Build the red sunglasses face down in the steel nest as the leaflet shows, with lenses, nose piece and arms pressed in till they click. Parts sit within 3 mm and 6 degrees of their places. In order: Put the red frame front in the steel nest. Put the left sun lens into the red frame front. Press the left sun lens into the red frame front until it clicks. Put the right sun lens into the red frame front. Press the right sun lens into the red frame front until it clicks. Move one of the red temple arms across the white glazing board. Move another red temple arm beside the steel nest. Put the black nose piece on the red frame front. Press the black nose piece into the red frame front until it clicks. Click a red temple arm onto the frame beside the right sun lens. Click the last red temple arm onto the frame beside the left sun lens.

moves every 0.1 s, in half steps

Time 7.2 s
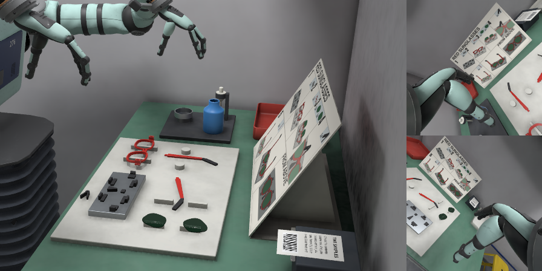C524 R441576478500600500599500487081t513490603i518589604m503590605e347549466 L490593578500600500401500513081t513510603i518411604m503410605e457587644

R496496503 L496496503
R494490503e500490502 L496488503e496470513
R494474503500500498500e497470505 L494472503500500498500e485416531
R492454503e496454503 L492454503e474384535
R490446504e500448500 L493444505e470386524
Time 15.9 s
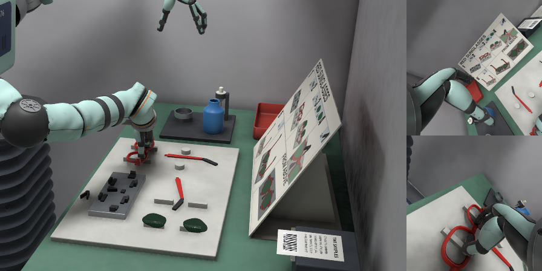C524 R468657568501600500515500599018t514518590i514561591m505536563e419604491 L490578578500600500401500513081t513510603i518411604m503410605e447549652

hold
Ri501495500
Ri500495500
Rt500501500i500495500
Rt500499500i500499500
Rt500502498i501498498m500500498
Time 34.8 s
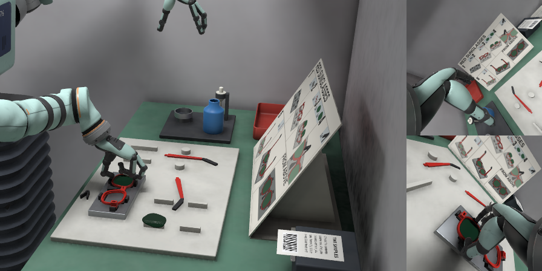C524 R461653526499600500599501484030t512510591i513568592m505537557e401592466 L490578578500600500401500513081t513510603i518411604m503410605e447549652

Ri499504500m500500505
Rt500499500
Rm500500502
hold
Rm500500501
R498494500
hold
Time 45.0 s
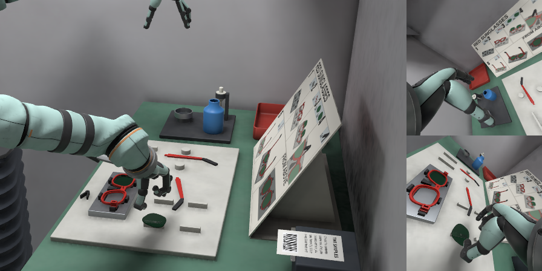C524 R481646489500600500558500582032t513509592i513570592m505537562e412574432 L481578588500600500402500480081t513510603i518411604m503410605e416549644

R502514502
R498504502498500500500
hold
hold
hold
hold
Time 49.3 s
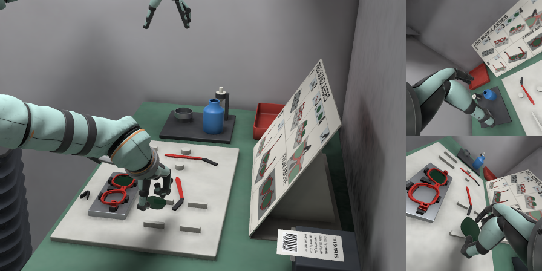C524 R481645489500600500558500582023t513515591i514563592m505538554e413573433 L481578588500600500402500480081t513510603i518411604m503410605e416549644

R495496503500496498500
R495496503500494498500
R493494505500490500500
R491494507500486500500
R491494507500482500500
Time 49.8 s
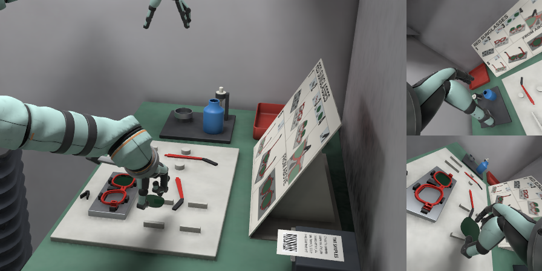C524 R480645489501600500550500587023t513515591i514563592m505538554e413573433 L481578588500600500402500480081t513510603i518411604m503410605e416549644

R491492509500480500500
R489492508500478500500
R489492508500478500500
R489492508500478500500
R489492508500480502500
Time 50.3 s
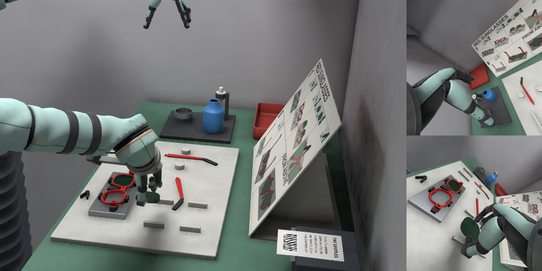C524 R478644491500600500531500595023t513515591i514563592m505538554e414575433 L481578588500600500402500480081t513510603i518411604m503410605e416549644

R488492510500480500500
R488492510500478500500
R489494508500478500500
R489494508500478500500
R489492508500478500500
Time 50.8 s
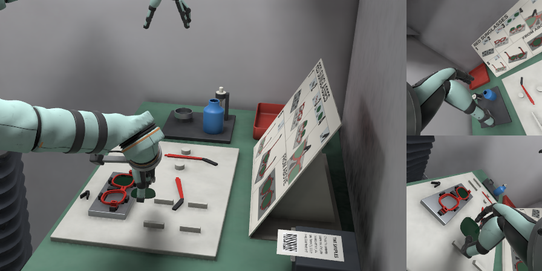C524 R475643494500600500510500599023t513515591i514563592m505538554e415577434 L481578588500600500402500480081t513510603i518411604m503410605e416549644

R491492509500480500500
R489494508498480500500
R489494508498478500500
R489494508500478500500
R489494508500478500500
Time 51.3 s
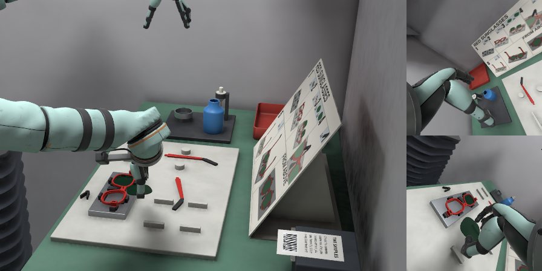C524 R473642496501600500490500599023t513515591i514563592m505538554e418579436 L481578588500600500402500480081t513510603i518411604m503410605e416549644

R489494508500478500500
R489496508500480502500
R488496510500480502500
R491494509500478500500
R489494508500478500500
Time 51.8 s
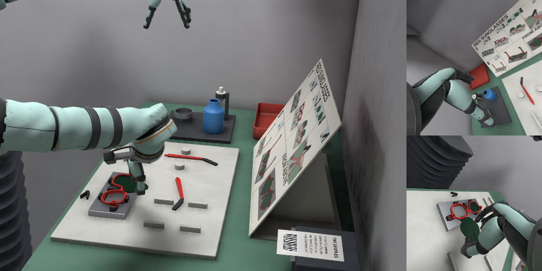C524 R471641498500600500469500595023t513515591i514563592m505538554e420580438 L481578588500600500402500480081t513510603i518411604m503410605e416549644

R489496508498478500500
R489498508498478500500
R489496508500478500500e514500512
R489496508500478500500
R489498508500480500500
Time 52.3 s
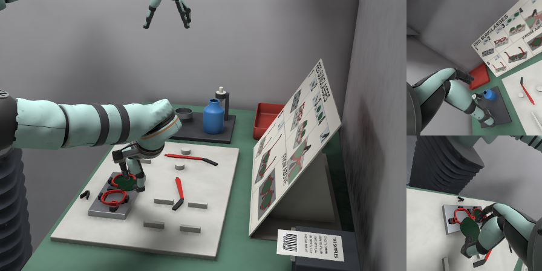C524 R468641499500600500450500587023t513515591i514563592m505538554e424581441 L481578588500600500402500480081t513510603i518411604m503410605e416549644

R489498508500480500500
R489498508500478500500
R488498510500478500500
R488498510500478500500
R489498508500478500500
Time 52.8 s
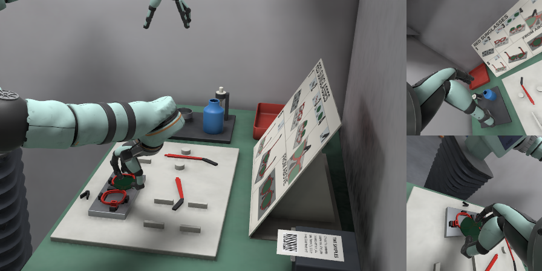C524 R466642502500600500433500574023t513515591i514563592m505538554e426582444 L481578588500600500402500480081t513510603i518411604m503410605e416549644

R489498508500480500500
R491498509498480500500
R489498508498478500500
R489500508500478500500
R489500508500478500500
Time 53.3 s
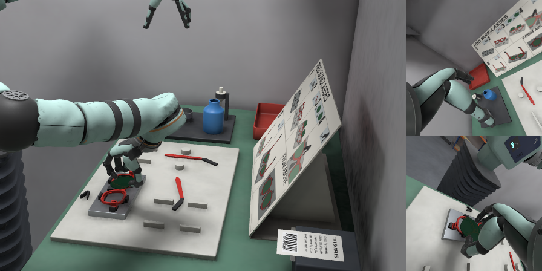C524 R463643503500600500420500559023t513515591i514563592m505538554e429584447 L481578588500600500402500480081t513510603i518411604m503410605e416549644

R489500508500478500500
R489500508500478500500
R489500508500480500500
R488500510500480500500
R488500510498478500500
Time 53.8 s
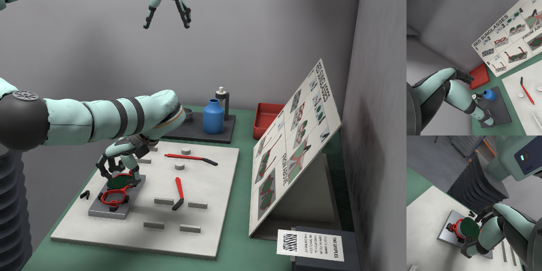C524 R461643506500600500409500542023t513515591i514563592m505538554e432585450 L481578588500600500402500480081t513510603i518411604m503410605e416549644

R489500508498478500500
R489500508500478500500
R489500508500478500500
R491502509500480500500
R491504507500482500500
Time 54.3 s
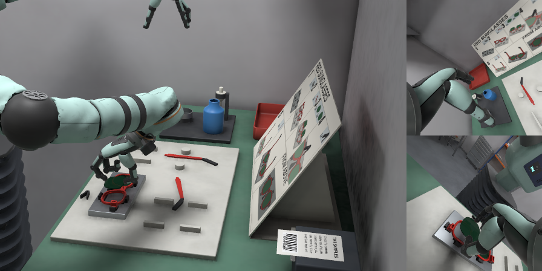C524 R459645508500600500402500522023t513515591i514563592m505538554e434586453 L481578588500600500402500480081t513510603i518411604m503410605e416549644

R491508505500486500500
R493512505500490500500
R495514503
R496514501
R498510502
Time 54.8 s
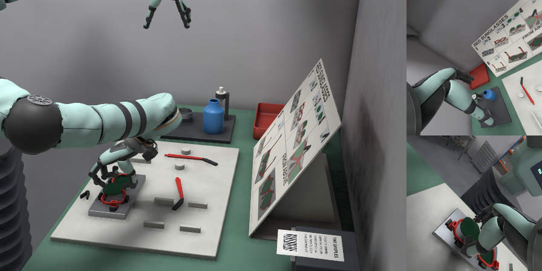C524 R458649508500600500401500516023t513515591i514563592m505538554e435588455 L481578588500600500402500480081t513510603i518411604m503410605e416549644

R498506502
Rt499502500
Rt499501500i500496499m500499501
Rm500499502
hold
Rm500500502
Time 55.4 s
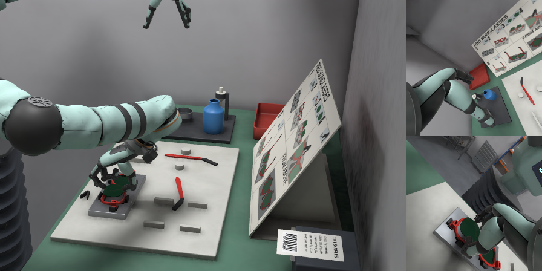C524 R458650508500600500401500516023t513514591i514563592m505537556e435589455 L481578588500600500402500480081t513510603i518411604m503410605e416549644

hold
hold
R498500502
R496504501500502498500
R495508503500504498500
R495510503
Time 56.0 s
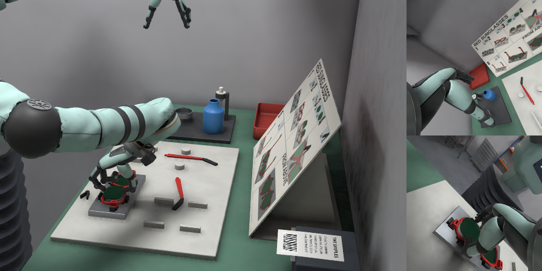C524 R457652509500600500402500518023t513514591i514563592m505537557e434590455 L481578588500600500402500480081t513510603i518411604m503410605e416549644

R498510502
R498506502
hold
Ri501498499
Rt500501500i500499500
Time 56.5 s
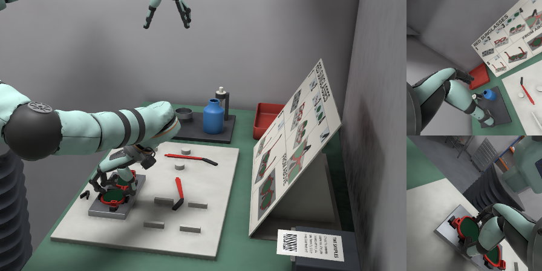C524 R457653509500600500402500518023t513514591i514563591m505537557e434591455 L481578588500600500402500480081t513510603i518411604m503410605e416549644

Rt500499500i500501500
Rt500498500
Rt499497500i499503500
Rt500494501i499507500m500500502
Rt500496501m500500504
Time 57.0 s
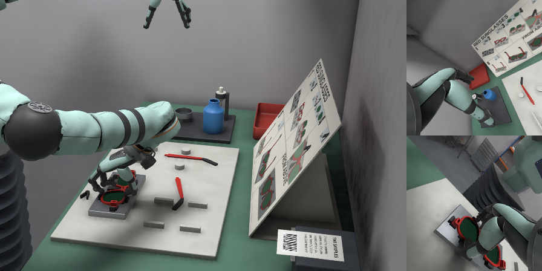C524 R457653509500600500402500518030t512510592i513567592m505537558e434591455 L481578588500600500402500480081t513510603i518411604m503410605e416549644

Rt500497500m500500504
Rm500500503
Rm500500502
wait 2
R498494502
R498492500
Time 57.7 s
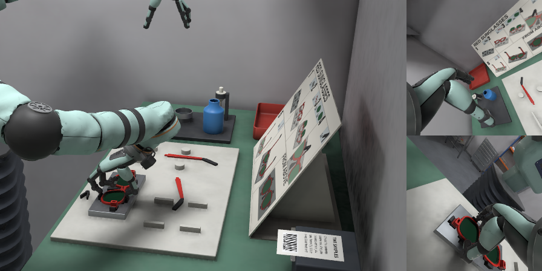C524 R457653509500600500402500518033t512508591i513570592m505537562e434591455 L481578588500600500402500480081t513510603i518411604m503410605e416549644

hold
hold
R498496502t500503499i500497500
Rt501509499i501492500
Rt502512499i502488500
Rt501511500i501489500
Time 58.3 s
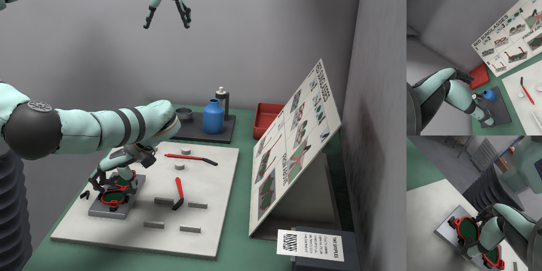C524 R458653509500600500402500518022t513515591i514563592m505537562e434591455 L481578588500600500402500480081t513510603i518411604m503410605e416549644

Rt500500499i500499499
Rt500501499i500499499m500500498
Rt500497500i500498500m500500501
Rt500501500m500500501
Rt500504500
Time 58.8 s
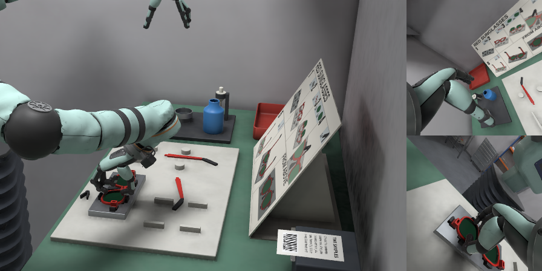C524 R458653509500600500402500518017t514518590i514558591m505537562e434591455 L481578588500600500402500480081t513510603i518411604m503410605e416549644

Rt501504500
Rt500502499i500498499m500500499
Rt501500500i500499500m499500500
Ri500499500
Rt500503500i500497499m500500498
Rt500501500i500501500m501500500
hold
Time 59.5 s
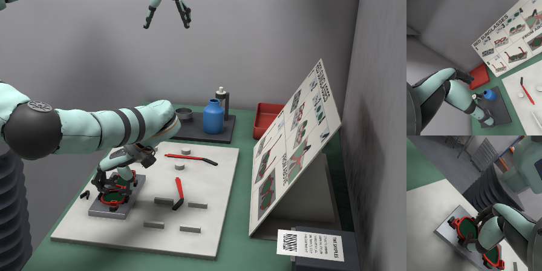C524 R458653509500600500402500518010t514523590i515554591m505537561e434591455 L481578588500600500402500480081t513510603i518411604m503410605e416549644

Rm500500501
hold
hold
R496500501
R496504501
R496506501
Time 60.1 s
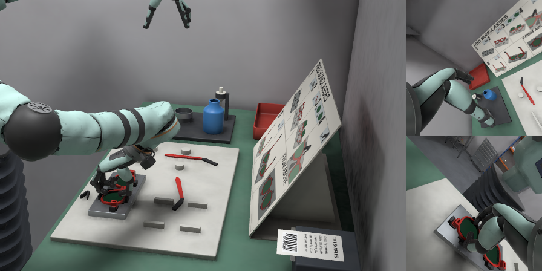C524 R457654509500600500402500518012t514522590i514556591m505537562e434592455 L481578588500600500402500480081t513510603i518411604m503410605e416549644

R498508500
R498508500
R498510500498502500500
R500514500t500501500i500500501
R500516500t500504500i500498501m500500498
